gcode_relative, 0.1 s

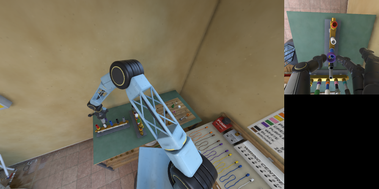R 460 600 246, 3 1 -100, 93 37 3, 26, tips 0 -27 176, 30 94 176, 0 23 178, -30 95 176. Base. Head 3 47. Camera 19 208 1103, 68 4 -73, 5 -100 0

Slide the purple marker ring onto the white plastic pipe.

G91 G1 X-1.4 Y10.5 Z-8.7 A0.0 B0.0 C0.0 S11.4
